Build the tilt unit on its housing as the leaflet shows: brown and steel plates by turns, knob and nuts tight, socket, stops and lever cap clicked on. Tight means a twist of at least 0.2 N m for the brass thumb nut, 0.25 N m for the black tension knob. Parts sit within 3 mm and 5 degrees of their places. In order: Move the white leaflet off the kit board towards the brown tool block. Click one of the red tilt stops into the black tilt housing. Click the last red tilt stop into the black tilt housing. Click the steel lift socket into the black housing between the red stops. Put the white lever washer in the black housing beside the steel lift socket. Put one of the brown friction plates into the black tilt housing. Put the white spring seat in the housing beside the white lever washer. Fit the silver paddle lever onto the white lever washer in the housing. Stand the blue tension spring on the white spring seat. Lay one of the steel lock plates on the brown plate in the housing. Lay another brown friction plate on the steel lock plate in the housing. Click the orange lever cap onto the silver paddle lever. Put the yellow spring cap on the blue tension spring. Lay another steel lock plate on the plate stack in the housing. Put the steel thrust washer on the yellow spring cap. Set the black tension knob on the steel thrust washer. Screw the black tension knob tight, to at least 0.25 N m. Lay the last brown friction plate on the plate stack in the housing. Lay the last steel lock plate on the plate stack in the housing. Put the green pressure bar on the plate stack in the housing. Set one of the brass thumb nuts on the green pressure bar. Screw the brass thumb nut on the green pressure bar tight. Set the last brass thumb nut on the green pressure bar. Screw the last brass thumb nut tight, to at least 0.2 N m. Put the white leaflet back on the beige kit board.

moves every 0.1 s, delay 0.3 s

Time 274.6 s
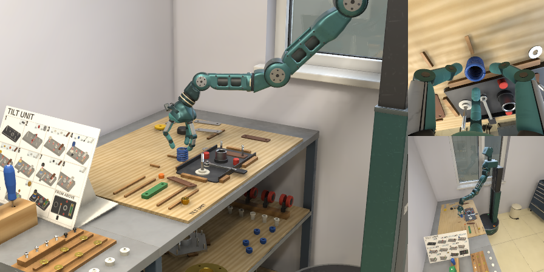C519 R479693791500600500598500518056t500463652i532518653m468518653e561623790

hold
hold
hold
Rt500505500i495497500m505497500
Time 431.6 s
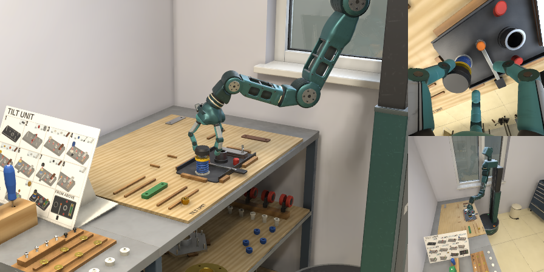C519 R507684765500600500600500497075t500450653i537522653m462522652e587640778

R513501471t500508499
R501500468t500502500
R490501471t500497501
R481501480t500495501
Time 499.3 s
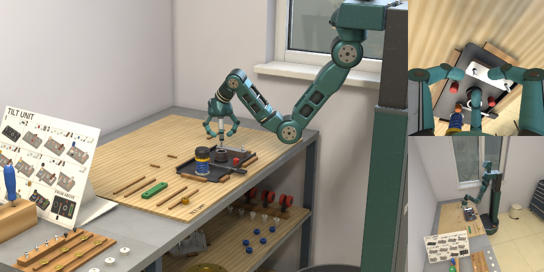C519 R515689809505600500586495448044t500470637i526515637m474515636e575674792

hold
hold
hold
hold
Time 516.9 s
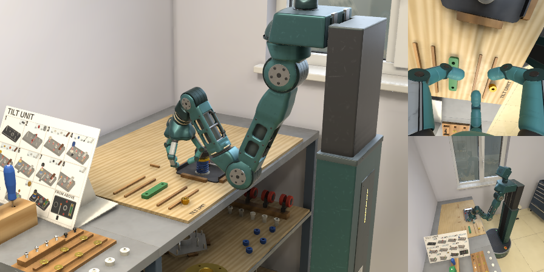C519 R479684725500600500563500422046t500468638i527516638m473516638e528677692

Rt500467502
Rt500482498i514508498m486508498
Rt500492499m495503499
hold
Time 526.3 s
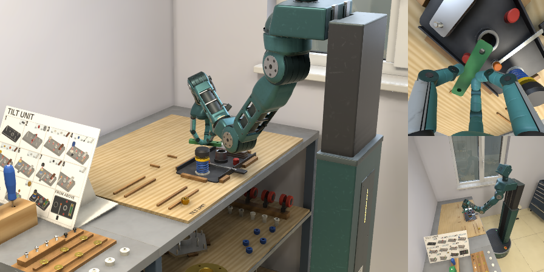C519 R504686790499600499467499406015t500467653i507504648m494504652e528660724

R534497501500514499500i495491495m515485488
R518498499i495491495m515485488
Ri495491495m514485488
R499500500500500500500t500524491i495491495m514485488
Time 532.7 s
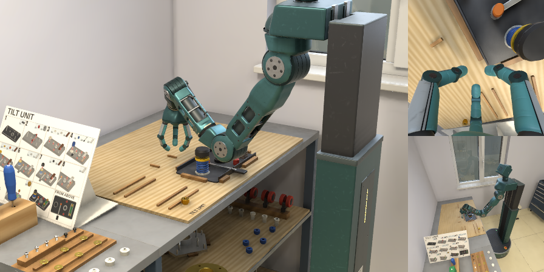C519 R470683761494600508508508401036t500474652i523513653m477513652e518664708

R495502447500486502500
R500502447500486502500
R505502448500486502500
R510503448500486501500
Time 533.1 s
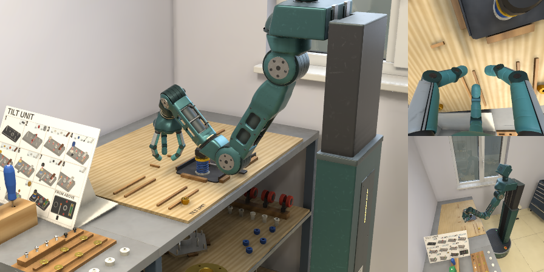C519 R466684741491599508526510404036t500474652i523513653m477513652e522670696

R515504450500486501500
R519505451500486502500
R524506454500486502500
R528507457500487501500
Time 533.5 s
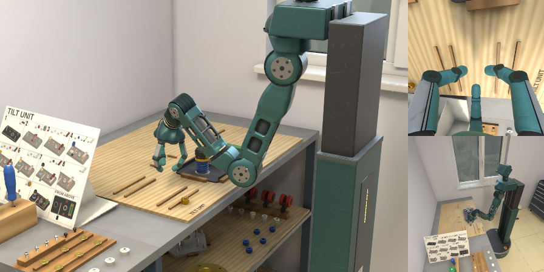C519 R470685719487599507545512411036t500474652i523513653m477513652e532675686

R528510466500490501500
R525511475500493501500
R515508487499496500500
R505503496
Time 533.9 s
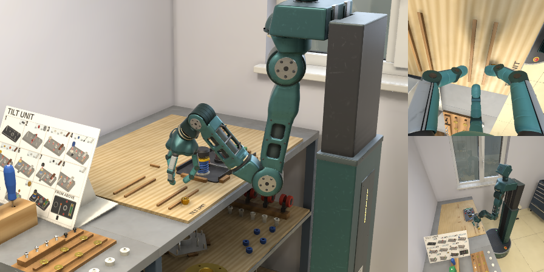C519 R482689700483598506561515422036t500474652i523513653m477513652e550678680

hold
R499500500500500500500
R500500500
hold
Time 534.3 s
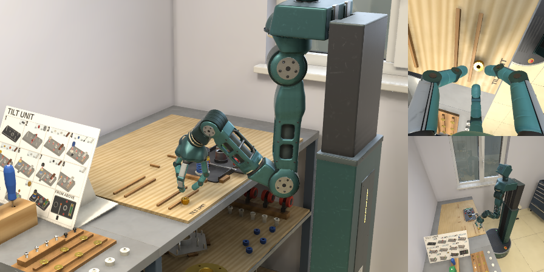C519 R484690698483598505562514423036t500474652i523513653m477513652e556678679

R500502500
R500510500
R500519500499500500500
R501522500
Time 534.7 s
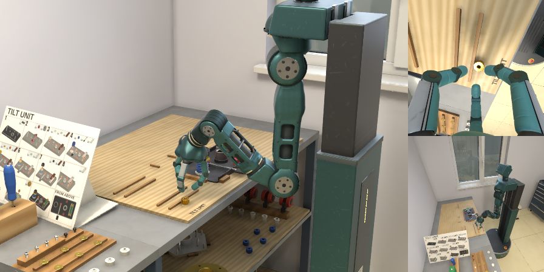C519 R484690698483598505562515423036t500474652i523513653m477513652e556678679

R500519500
R500515500
R500511500
R500507500
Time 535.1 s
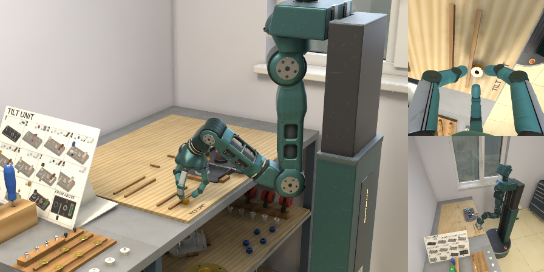C519 R484698698483598504562514423036t500474652i523513653m477513652e562678679

hold
R500500500
hold
Rt500503500i498499500m501499500
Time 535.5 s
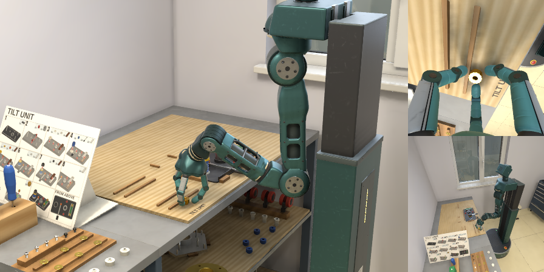C519 R484701698483598504562514423036t500474652i523513652m477513652e564677679

Rt500505500i496497500m503498500
Rt500505500
Rt500505500i495497500m503498500
Rt500499500i496497500m503498501
Rt500499500i495497500m503498501
Ri495497500m504498500
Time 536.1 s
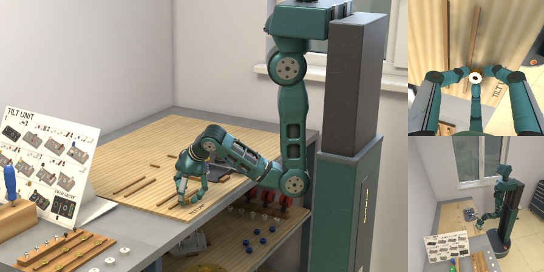C519 R484702698483598504562514423029t500478653i520511653m479512652e564677679

Ri500500499m505497500
Rt500502499i498499499m502499499
Rt500509496i489494494m510494494
Rt500519491i477487486m522487486
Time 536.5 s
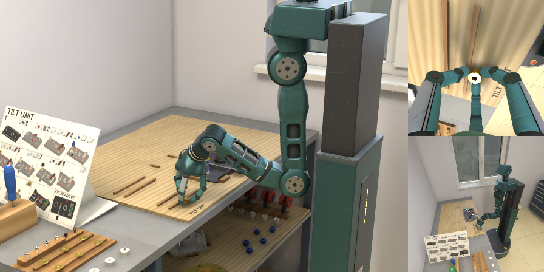C519 R484702698483598504562514423024t500477653i515509653m483510653e564677679

Rt500527485i469482477m530483478
Rt500529484i468481475m531482477
Rt500531482i467481473m531482476
Rm530482477
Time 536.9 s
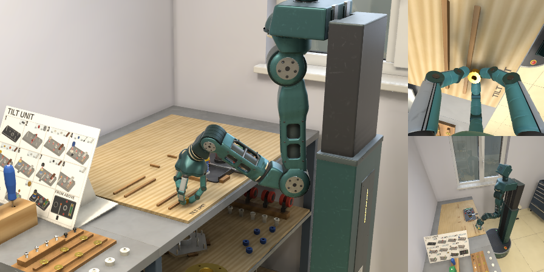C519 R484702698483598504563514423020t500477653i514508652m486508651e564677679

Ri468481474
Ri468481474m529482477
hold
R500495500e499495500
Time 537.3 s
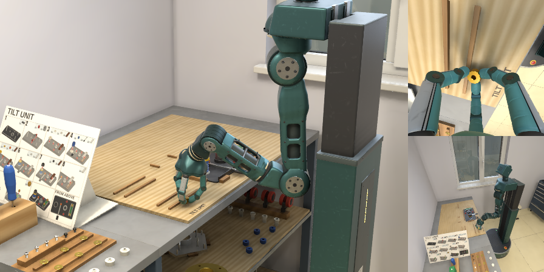C519 R484702698483598504563514424019t500477653i513508651m487508651e564677679

R500489500e499489500
R499485501i468480474m529482478e499485500
R500489500i468480474m529482478e499488500
Ri468480474m529482478
R501499500i468480474m529482478
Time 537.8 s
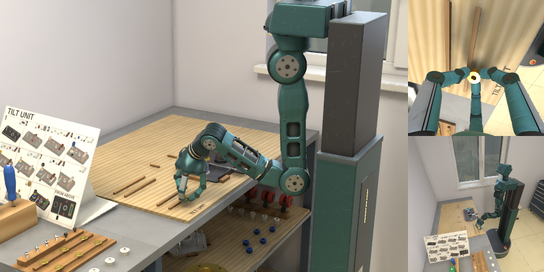C519 R484698698483598504563514423017t500479652i513507651m487508651e564674679

Ri468480474m529482478
Rt500528484i469481475m528482479
Rt500522488i476484482m521486486
R496496504500501500500t500521489i477485483m520487487
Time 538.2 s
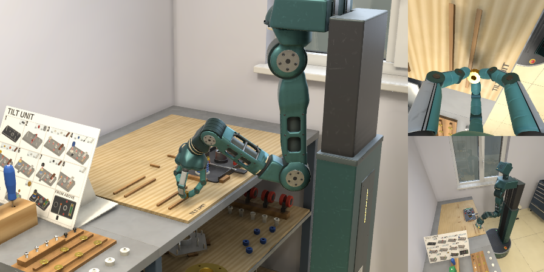C519 R484697698483598504562514423017t500479652i513507651m487508651e564672679

R488489513500503499500i477484483m520487487
R480484524500505499500i477484483m520486487
R475484536500507498500i477484483m520486487
R475487545500508498500i477484483m520486487
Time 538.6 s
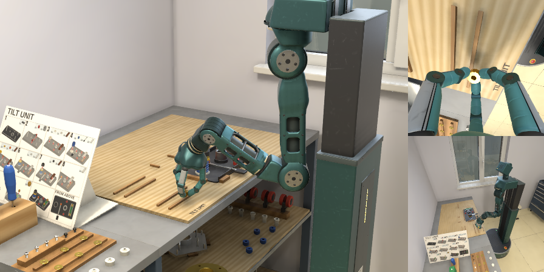C519 R481694701484599505560514421018t500479652i513507651m486508651e560673679

R478490550500508498500t500523488i475483482m522485485
R483492553500509498500t500526486i472482478m525483482
R488493554500509499500t500528484i470480475m528482479
R492494555501509499500t500529482i468479472m529481477
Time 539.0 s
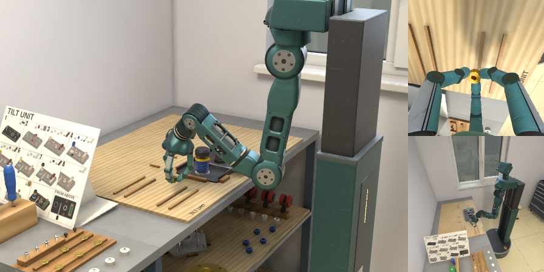C519 R472689718487599505553512416018t500479652i513507651m486508651e541672683

R497495555501509499500i468479473m529481478
R501496555500509499500i468479473m529481478
R505496555500509499500t500529483i468479472m529481477
R510497555500509499500i468479472m529481477
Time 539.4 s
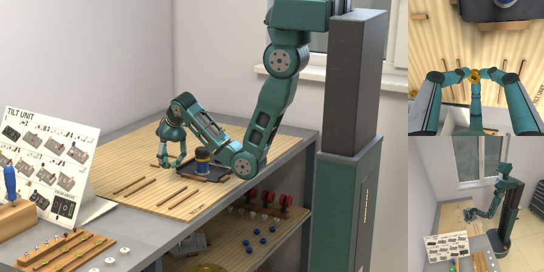C519 R469686744490599507540510409017t500480651i513507651m486508651e530668694

R514497554500508499500i468479472m529481477
R518497552500508499500i468479473m529481478
R522497551500509499500i468479472m529481478
R526498549499509498500i468479472m529481478
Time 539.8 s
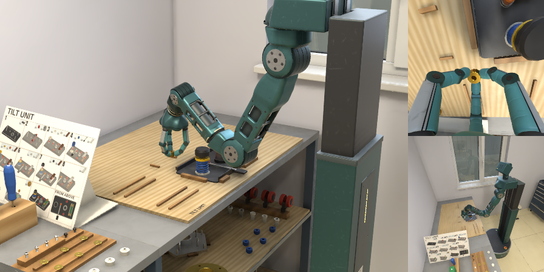C519 R473686764492600506530508405017t500480651i513507651m486508651e525663706

R529498547499508499500i468479472m529481478
R532498545500508499500i468479472m529481478
R536498543500508499500i468479472m528481478
R538498541500508499500i468479472m528481478
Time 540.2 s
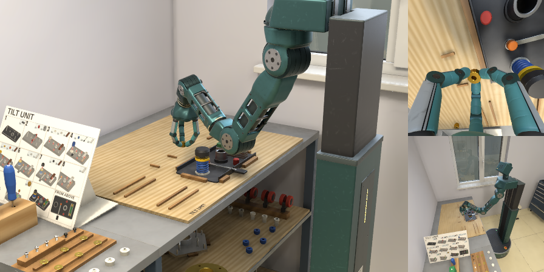C519 R483685785495600505518506402017t500480651i513507651m486508651e525657718

R540499537499508499500i468479472m528481478
R541499532499508499500i468479472m528481478
R539499525500507500500i468479472m528481478
R530499516500505500500t500528484i469479474m527482480
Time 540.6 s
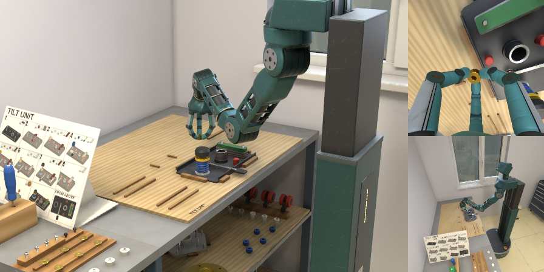C519 R501684804497600504505504400017t500480651i513507651m486508651e530653728

R516499507t500522488i475482481m520485486
Rt500521489i477483482m519486487
Ri477483482m519486488
Ri477483482m519486488
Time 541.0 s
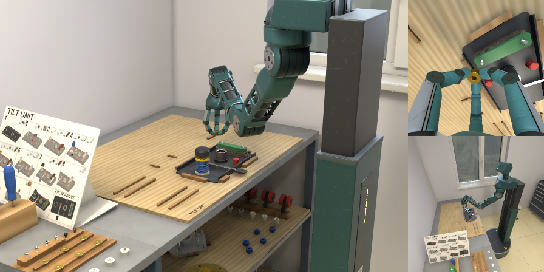C519 R512684810497600503499503400017t500480651i513507651m486508651e535651733

Ri477483482m519486487
Ri477483482m519485487
R504504497503501500500i477483482m519485487
R508508493505501501500i477483482m519485487
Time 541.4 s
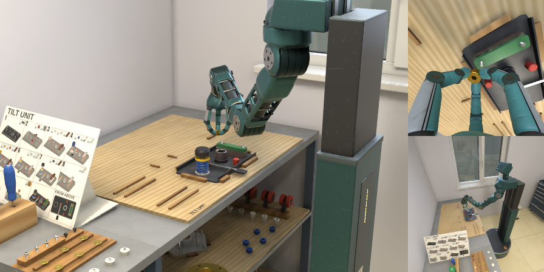C519 R511684810498600503499503400018t500479651i513507651m486508652e535651733

R509510492505500502500i477483482m519485487
R507508495504499501500i477483482m519485487
R504507497503500500500i477483482m519485487
R501506499i477483482m519485487
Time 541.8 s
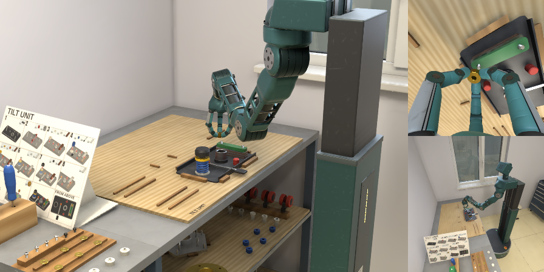C519 R514687808496599509498509400018t500479651i513507651m486508652e537655728

R500506500i477483482m519485487
R500506500i477483482m519485487
R500504500i477483482m519485487
Ri477483482m519485487
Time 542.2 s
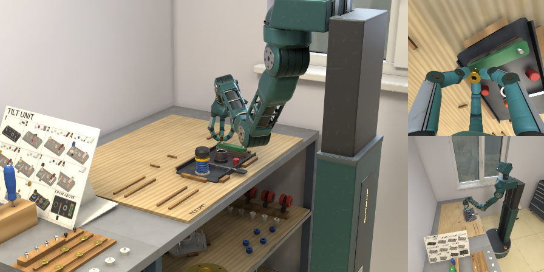C519 R515689808496599512498511401018t500479651i513507651m486508652e538657725

Ri476482481m519485487
Ri477482481m519485487
Ri477482481m519485487
Ri477482481m519485487
Ri476482481m519485487
R499500499i476482481m519485487
Ri476482481m519485487
Rt500522488i475482480m520484486
